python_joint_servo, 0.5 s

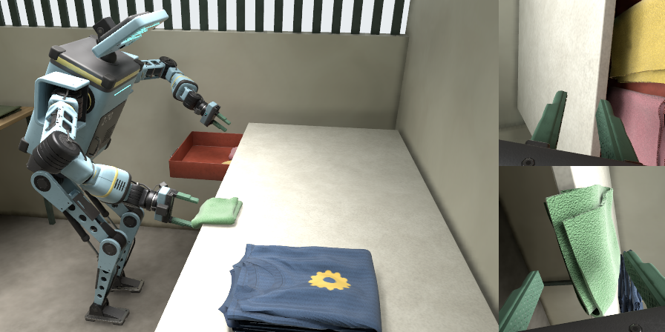R joints 105 71 -127 113 -43 -57 42, 535 -401 799, 97 -2 -23, 23 0 97, 86. L joints 103 75 -102 127 5 -37 -10, 536 295 870, 83 -25 -50, -47 16 -87, 32. Torso joints 384. Base. Camera 867 -1624 1540, -10 91 -41, 99 12 0
right.servo_j([1.831, 1.243, -2.225, 1.976, -0.756, -0.994, 0.736])
right.gripper.move(0.086)
left.servo_j([1.804, 1.316, -1.777, 2.215, 0.095, -0.644, -0.171])
left.gripper.move(0.032)
torso.move(0.384)
base.move(0.000, 0.000, 0.000)

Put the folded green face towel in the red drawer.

right.servo_j([1.806, 1.184, -2.140, 1.877, -0.704, -0.926, 0.729])
left.servo_j([1.800, 1.314, -1.778, 2.212, 0.090, -0.643, -0.168])
torso.move(0.385)
